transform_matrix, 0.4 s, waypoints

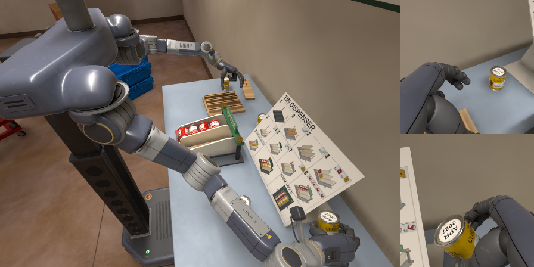R 611 -447 129, 49 57 -66, 86 -46 24, 47, tips 14 13 124, 24 75 125, 6 76 125, -10 42 56, -22 42 51. L 545 288 170, -1 -58 -81, -98 16 -10, 80, tips 15 1 124, 24 -95 125, 6 -94 126, -10 -40 66, -22 -39 59. Base. Camera 247 -596 720, 9 71 -69, 98 -17 -5
right matrix: 0.167 0.856 0.489 0.611 0.686 -0.457 0.566 -0.447 0.708 0.242 -0.664 0.129; gripper: 0.047; thumb: 0.014 0.013 0.124; index: 0.024 0.075 0.125; middle: 0.006 0.076 0.125; ring: -0.010 0.042 0.056; little: -0.022 0.042 0.051
left matrix: -0.190 -0.982 -0.009 0.545 -0.798 0.159 -0.582 0.288 0.573 -0.104 -0.813 0.170; gripper: 0.080; thumb: 0.015 0.001 0.124; index: 0.024 -0.095 0.125; middle: 0.006 -0.094 0.126; ring: -0.010 -0.040 0.066; little: -0.022 -0.039 0.059
base: 0.000 0.000 0.000

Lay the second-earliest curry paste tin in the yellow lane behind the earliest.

right matrix: -0.087 0.959 0.268 0.541 0.876 -0.055 0.480 -0.445 0.475 0.276 -0.835 0.171; gripper: 0.033; thumb: 0.017 0.036 0.120; index: 0.023 0.063 0.123; middle: 0.006 0.065 0.122; little: -0.021 0.042 0.051
left matrix: -0.005 -0.995 0.098 0.621 -0.540 -0.080 -0.838 0.205 0.842 -0.057 -0.537 0.121; middle: 0.006 -0.095 0.126; ring: -0.010 -0.041 0.066
